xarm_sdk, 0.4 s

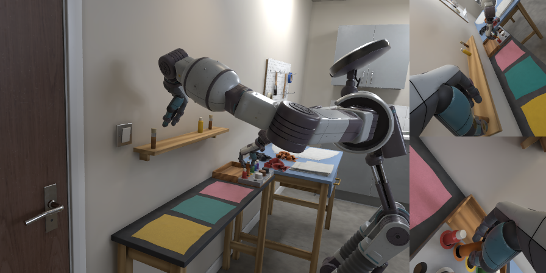R 635 -281 905, 1 -36 -93, 100 5 -1, 19, tips 23 38 153, 30 78 154, 6 78 154. L 706 518 1256, 36 6 -93, -17 99 0, 38, tips 21 -28 154, 30 -87 155, 6 -87 155. Base. Camera 51 1520 1437, 44 -88 -19, -89 -46 6
right.set_servo_cartesian([635.5, -280.7, 904.8, -179.7, 21.2, 92.8])
right.set_gripper_position(138)
right.move_thumb(22.6, 38.3, 153.1)
right.move_index(30.4, 77.9, 154.0)
right.move_middle(5.8, 78.0, 154.5)
left.set_servo_cartesian([705.9, 517.9, 1256.2, -179.9, 21.5, -170.5])
left.set_gripper_position(274)
left.move_thumb(21.0, -28.1, 153.6)
left.move_index(29.9, -86.7, 155.0)
left.move_middle(5.7, -87.1, 154.6)
base.move(0.0, 0.0, 0.0)

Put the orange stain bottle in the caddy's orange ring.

right.set_servo_cartesian([635.6, -280.9, 895.7, -180.1, 21.8, 92.7])
right.set_gripper_position(34)
right.move_thumb(23.1, 49.3, 150.0)
right.move_index(30.1, 72.3, 152.3)
right.move_middle(6.1, 72.4, 152.6)
left.set_servo_cartesian([706.1, 518.1, 1256.2, -179.9, 21.5, -170.5])
left.move_thumb(21.1, -28.2, 153.6)
left.move_index(29.9, -86.9, 155.0)
left.move_middle(5.7, -87.0, 154.6)
base.move(-0.1, -0.2, 0.0)
